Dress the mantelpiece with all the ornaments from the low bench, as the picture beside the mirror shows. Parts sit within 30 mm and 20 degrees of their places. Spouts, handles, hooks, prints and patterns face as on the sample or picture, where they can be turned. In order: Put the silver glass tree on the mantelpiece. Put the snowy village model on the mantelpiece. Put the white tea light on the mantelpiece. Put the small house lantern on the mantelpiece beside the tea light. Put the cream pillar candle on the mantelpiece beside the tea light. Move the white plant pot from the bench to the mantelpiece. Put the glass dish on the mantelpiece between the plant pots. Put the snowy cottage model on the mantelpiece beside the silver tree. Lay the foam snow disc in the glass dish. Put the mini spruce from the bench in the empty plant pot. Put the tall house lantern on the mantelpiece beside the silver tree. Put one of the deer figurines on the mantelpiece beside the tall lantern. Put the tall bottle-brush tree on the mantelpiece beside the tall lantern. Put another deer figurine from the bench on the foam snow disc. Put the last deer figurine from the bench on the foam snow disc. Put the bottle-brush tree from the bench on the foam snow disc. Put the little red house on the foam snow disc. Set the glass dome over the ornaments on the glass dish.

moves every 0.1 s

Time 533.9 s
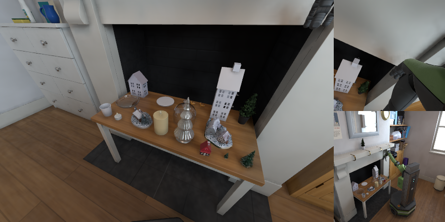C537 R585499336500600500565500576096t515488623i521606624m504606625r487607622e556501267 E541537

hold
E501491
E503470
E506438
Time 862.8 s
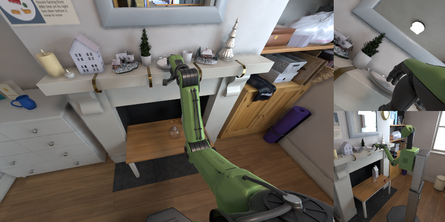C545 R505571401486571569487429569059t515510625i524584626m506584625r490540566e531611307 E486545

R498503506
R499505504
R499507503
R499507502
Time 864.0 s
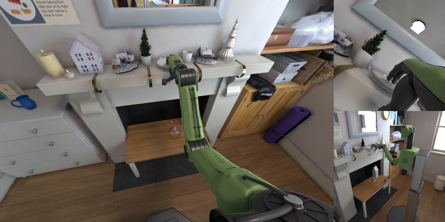C545 R504572404486571569486429569064t515507625i524586625m506586625r490540566e530610308 E486545

R501489496
R501491494
R502492492
R502494493
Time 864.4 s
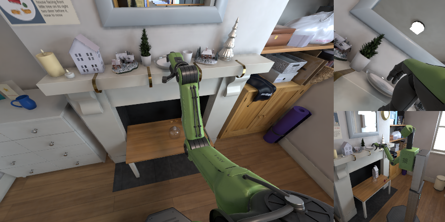C545 R505568401486571570487429569064t515507625i524586625m506586625r490540566e530609309 E486545

hold
hold
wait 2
R510498494500502502500t500496500i500504501m500504500
R521497488499505505500t500492500i500508501m500508500
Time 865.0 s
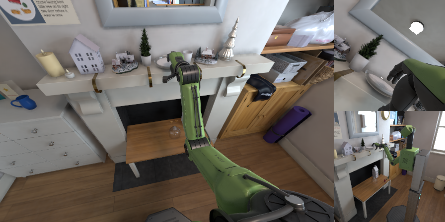C545 R507567400487570570488429569066t515507625i524588625m506587625r490540566e532609309 E486545

R532497481499507508500i500507500
R540499477498510510500
R543503475497511510500
R543506475497512510500
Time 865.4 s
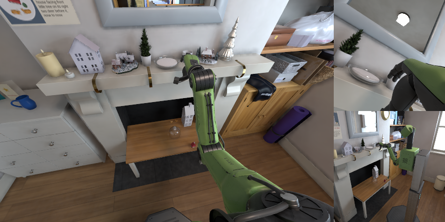C545 R523567391486571570508431572080t515500625i524594625m506594625r490540566e546613306 E486545

R543509476496513510500
R543511476496513510500
R541512476497514510500
R540512476497514510500
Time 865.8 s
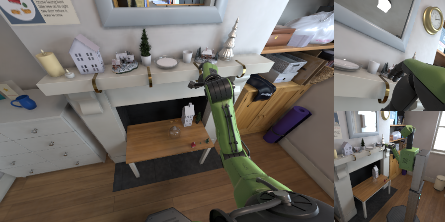C545 R541572380489572569532437571080t515499625i524594625m506594625r490540566e568614298 E486545

R538513477497514509500
R535513478497514508500
R533513479498514508500
R532513480498514507500
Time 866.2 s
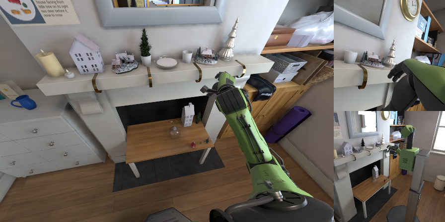C545 R557578370494573568555446564080t515499625i524594625m506594625r490540566e589608288 E486545

R531513480499514507500
R530513481499515507500
R529513481499515506500
R528513481500515505500
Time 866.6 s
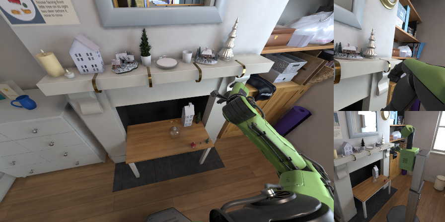C545 R571584361501574568572453550080t515499625i524594625m506594625r490540566e605598278 E486545

R527512481501515504500
R526512480501515504500
R525514480502515504500
R524514481502515503500
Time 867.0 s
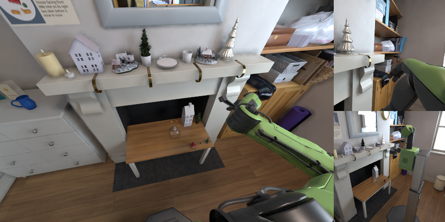C545 R583589353512572568585457531080t515499625i524594625m506594625r490540566e615584271 E486545

R521510484502513502500
R516507488502510501500
R508504494501506501500
hold
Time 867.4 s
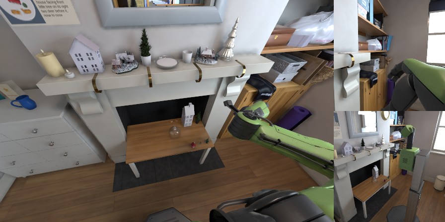C545 R590593348521570568589458517080t515499625i524594625m506594625r490540566e618576269 E486545

R500500500
hold
R500500499 B501500500
B507500499
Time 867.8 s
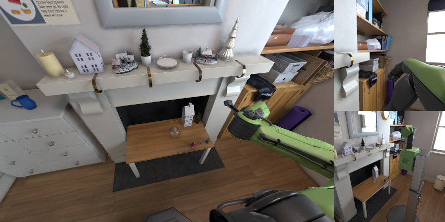C545 R591593347521570568589458516080t515499625i524594625m506594625r490540566e618577269 E486545

B519500496
B533500493
B544500489
B553499487
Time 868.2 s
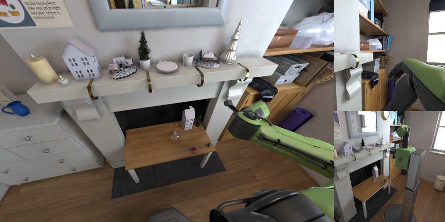C545 R590593347521571568589458516080t515499625i524594625m506594625r490540566e619577267 E486545

B559499486
B562499487
R500500501 B560499487
B556499488
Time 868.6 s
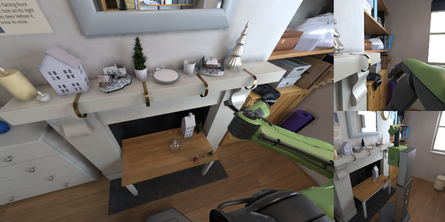C545 R591593347521571568589458516080t515499625i524594625m506594625r490540566e619577266 E486545

B549499490
R501499498500500500500 B539500492
B527500495
B514500497
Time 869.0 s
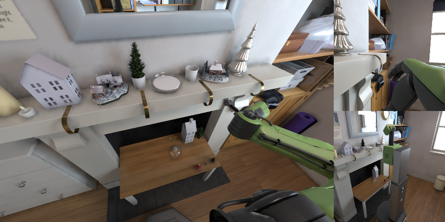C545 R591593347521571567589458516080t515499625i524594625m506594625r490540566e619577268 E486545

hold
hold
hold
hold
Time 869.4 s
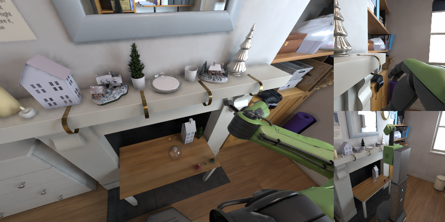C545 R591593348521571568589458516080t515499625i524594625m506594625r490540566e618577270 E486545

hold
hold
hold
hold
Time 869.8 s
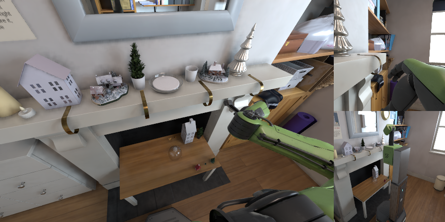C545 R591593348521571568589458516080t515499625i524594625m506594625r490540566e618577269 E486545

R500501500
R499503501e500503500
R500506500e500508500
R500510500e500511500
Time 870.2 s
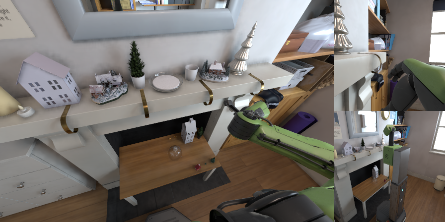C545 R591593348521571567589458516080t515499625i524594625m506594625r490540566e618576269 E486545

R500513500e500514500
R500516500e500517500
R499519500e500519500
R499521500e500520500
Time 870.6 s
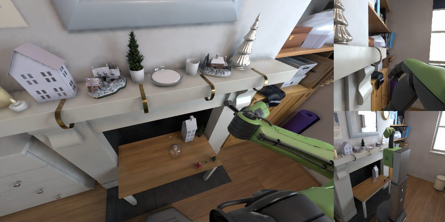C545 R591593348521571568589458516080t515499625i524594625m506594625r490540566e618575269 E486545

R499524500e501519499
R500525500e501520499
R500525500e500521499
R499524500e500522499
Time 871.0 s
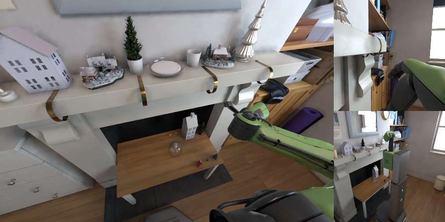C545 R591594347521571568589458517080t515499625i524594625m506594625r490540566e619574269 E486545

R499523500e500523500
R499522500e500523500
R499521500e499523500
R499522500e500523500
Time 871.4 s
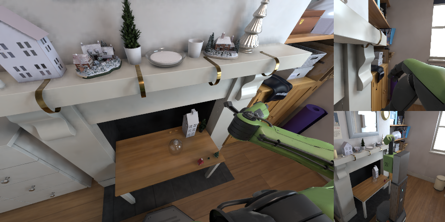C545 R591594347521571568589458517080t515499625i524594625m506594625r490540566e619574269 E486545

R499523500e500522500
R499523500e500522500
R499522500e500522500
R499523500e500523500
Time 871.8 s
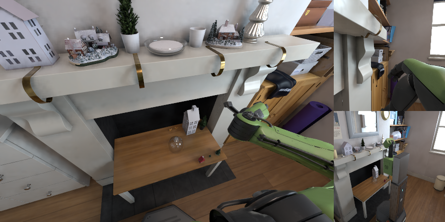C545 R591594347521571568589458517080t515499625i524594625m506594625r490540566e619574269 E486545

R499521501e499523500
R499521501e500523500
R499523500e500522500
R500524500e500522499
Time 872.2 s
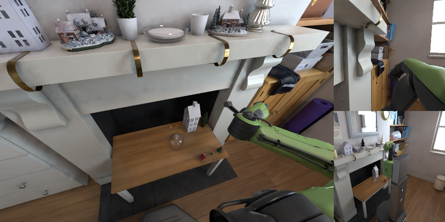C545 R591594347520571568589458517080t515499625i524594625m506594625r490540566e619575269 E486545

R500523500e500522500
R499521500e500523500
R499521500e500523500
R499522500e500522500
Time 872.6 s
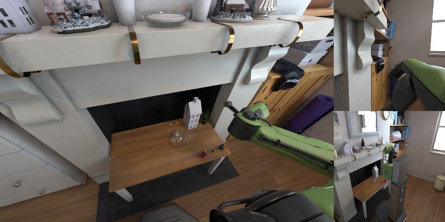C545 R591594347521571568589458517080t515499625i524594625m506594625r490540566e619575269 E486545

R499523500e500522500
R499523500e500522500
R499524500e500522500
R500523500e500522500
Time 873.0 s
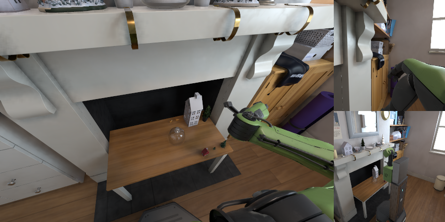C545 R591594347520571568589458517080t515499625i524594625m506594625r490540566e619574269 E486545

R500522501e500522500
R499521501e500523500
R499521500e500523500
R499523500e500522500
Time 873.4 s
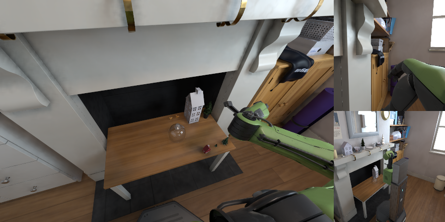C545 R591594347521571568589458517080t515499625i524594625m506594625r490540566e619575269 E486545

R499524500e500522499
R499523500e500522500
R499522500e500522500
R499521500e500523500
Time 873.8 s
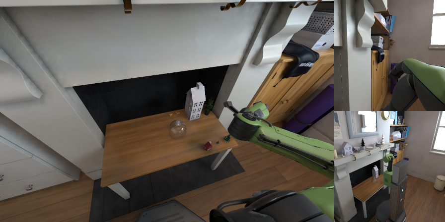C545 R591594347521571568589458517080t515499625i524594625m506594625r490540566e619575269 E486545

R500520500e499523500
R500518500e499524501
R500515500e499522501
R499512500e499516501
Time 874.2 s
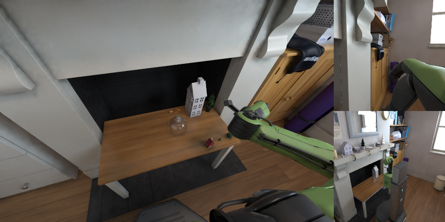C545 R591593347521571567589458516080t515499625i524594625m506594625r490540566e618576269 E486545

R500508500e500509500
R500505500e500504500
Re500501500
hold
hold
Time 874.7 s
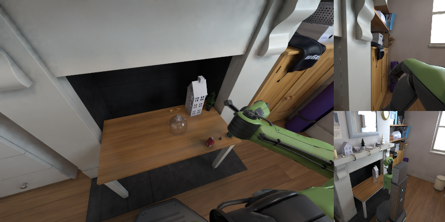C545 R591593348521571568589458516080t515499625i524594625m506594625r490540566e618577269 E486545

R500501500
R500505500e500504500
R500511500e500511500
R500517500e500517500
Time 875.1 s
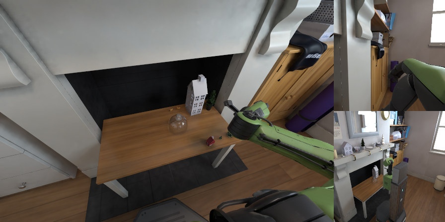C545 R591593348521571568589458516080t515499625i524594625m506594625r490540566e618576269 E486545

R500522500e501518499
R500526500e501518499
R500525500e501521499
R499523500e500523500
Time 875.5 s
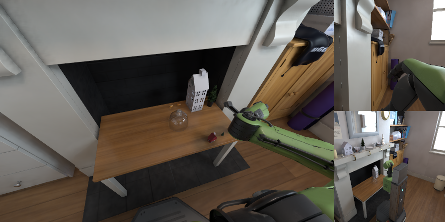C545 R591594347521571568589458517080t515499625i524594625m506594625r490540566e619574269 E486545

R499523500e500523500
R499522500e500523500
R499521500e500523500
R499522500e500523500
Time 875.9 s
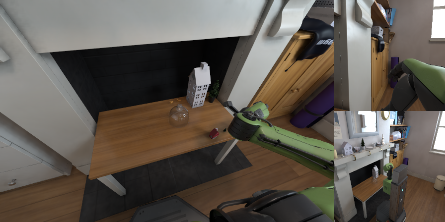C545 R591594347521571568589458517080t515499625i524594625m506594625r490540566e619575269 E486545

R500523500e500522500
R500522501e500522500
R499518501e499524501
R499512500e498521501
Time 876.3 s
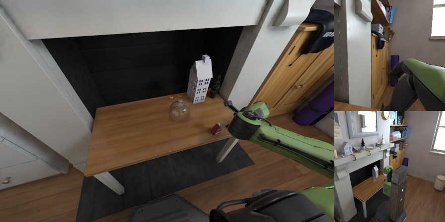C545 R591593348521571568589458516080t515499625i524594625m506594625r490540566e619575269 E486545

Re499510501
R500501500
hold
hold
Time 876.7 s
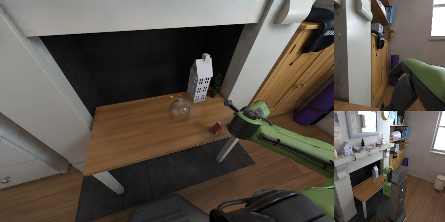C545 R591593348521571568589458516080t515499625i524594625m506594625r490540566e618577269 E486545

hold
R499498512501499503500
R498497526501498506500
R497496539502497508500
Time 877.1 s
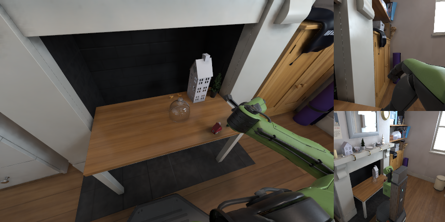C545 R590592355515571568591463518080t515499625i524594625m506594625r490540566e615584271 E486545

R496494547502496510500
R495494551502496510500
R494494552503496510500
R494494552503496510500
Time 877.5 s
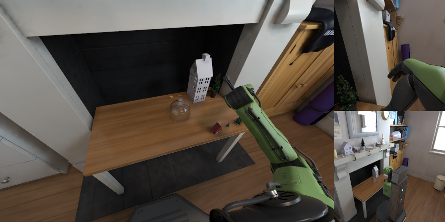C545 R587589378500571571595478523080t515499625i524594625m506594625r490540566e600600283 E486545

R494494552502496510500
R495495552502496509500
R495495552502497509500
R496496551502497509500
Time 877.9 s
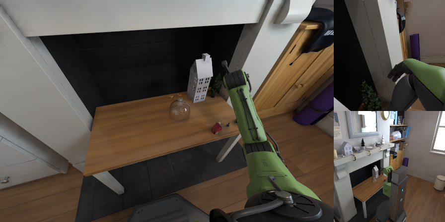C545 R583587401485568572596491528080t515499625i524594625m506594625r490540566e584602300 E486545

R496497549503497509500
R498499539503498507500
R499500528502499505500
R500500515501500503500
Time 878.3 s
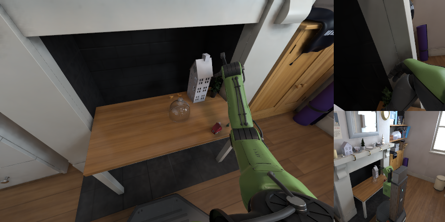C545 R581586417477565573595500531080t515499625i524594625m506594625r490540566e573597311 E486545

hold
hold
hold
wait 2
R501500500
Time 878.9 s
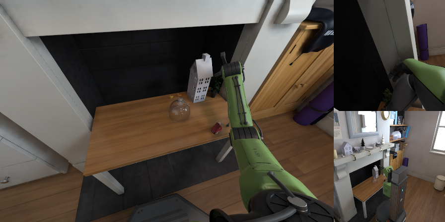C545 R582586417477564573595500531080t515499625i524594625m506594625r490540566e573596311 E486545

hold
hold
hold
R502502491499501498500
R503504481499501496500
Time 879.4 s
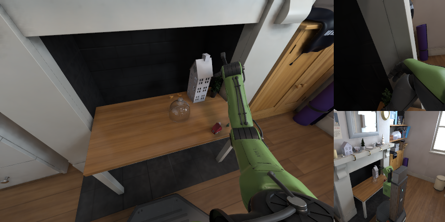C545 R582587415478565573595499530080t515499625i524594625m506594625r490540566e574597310 E486545

R502505472498501495500
R499504468498501495500
R498498479499501496500
R498493496500500499500
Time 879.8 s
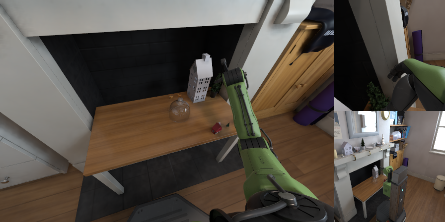C545 R583588404483568572595493529080t515499625i524594625m506594625r490540566e580602303 E486545

R498493516501499503500
R499498530501499505500
R498500530501499505500
R497501522501499504500
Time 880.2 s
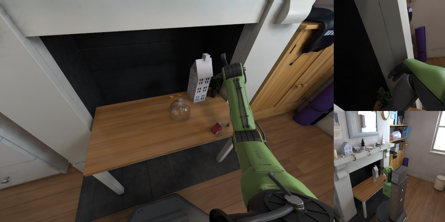C545 R582586414478566572595498530080t515499625i524594625m506594625r490540566e574597310 E486545

R498500511
R500500503
R500500500501500500500
hold
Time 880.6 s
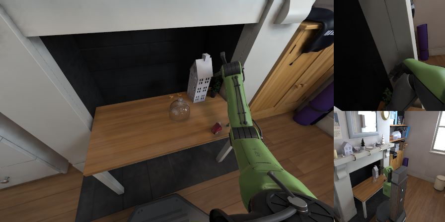C545 R581586417477564573595500531080t515499625i524594625m506594625r490540566e573596311 E486545

hold
R500510500
R500521500
R500527500
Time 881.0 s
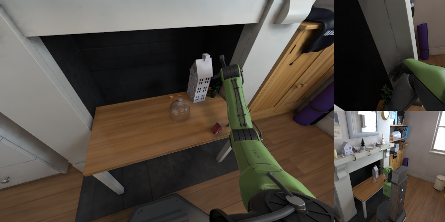C545 R581591417476564573595500531080t515499625i524594625m506594625r490540566e573598310 E486545

R500525500500500501500
R500520500500499500500
R500516500
R499512500
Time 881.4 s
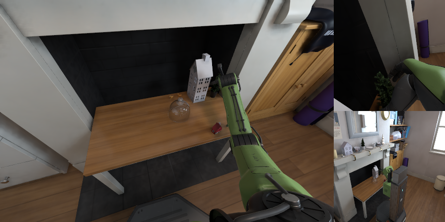C545 R581600417475564573595500532080t515499625i524594625m506594625r490540566e574602307 E486545

R499509500
hold
R500501500500500500500
Rt500503500i500495500m500496500
